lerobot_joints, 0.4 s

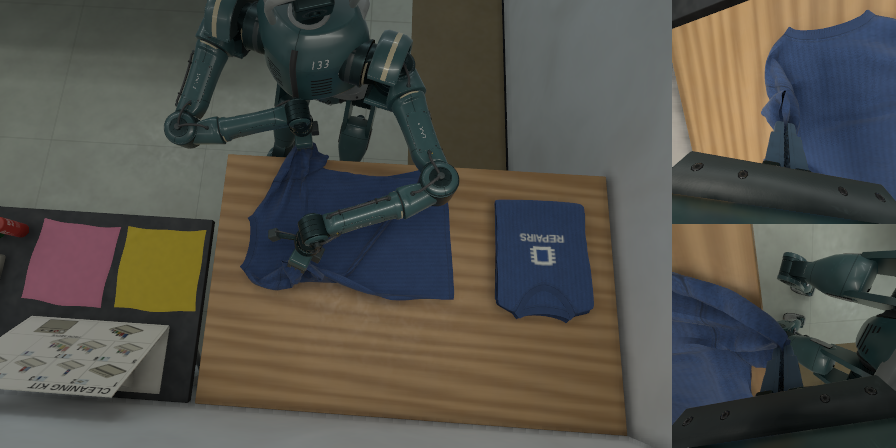R joints 76 5 -94 127 -100 92 5, 192 26 853, -8 -1 -100, -89 -45 8, 3. L joints 95 41 -95 93 85 -71 -39, 556 161 934, 29 -13 -95, -95 3 -30, 3. Torso joints 345. Base. Camera 646 311 2018, -20 -9 -98, -36 93 -1
{"right_j1.pos": 76.3, "right_j2.pos": 5.2, "right_j3.pos": -94.2, "right_j4.pos": 127.0, "right_j5.pos": -99.9, "right_j6.pos": 91.6, "right_j7.pos": 5.1, "right_grip.pos": 2, "left_j1.pos": 95.3, "left_j2.pos": 40.5, "left_j3.pos": -95.3, "left_j4.pos": 93.4, "left_j5.pos": 84.8, "left_j6.pos": -71.4, "left_j7.pos": -38.9, "left_grip.pos": 3, "t1.pos": 345.0, "forward.pos": 0.0, "left.pos": 0.0, "turn_left.pos": 0.0}

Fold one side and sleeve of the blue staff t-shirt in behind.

{"right_j1.pos": 76.3, "right_j2.pos": 5.2, "right_j3.pos": -94.2, "right_j4.pos": 127.0, "right_j5.pos": -99.9, "right_j6.pos": 91.6, "right_j7.pos": 5.0, "right_grip.pos": 0, "left_j1.pos": 92.2, "left_j2.pos": 44.8, "left_j3.pos": -96.3, "left_j4.pos": 104.1, "left_j5.pos": 81.2, "left_j6.pos": -67.5, "left_j7.pos": -47.8, "left_grip.pos": 0, "t1.pos": 344.8, "forward.pos": -0.1, "left.pos": 0.1, "turn_left.pos": 0.0}
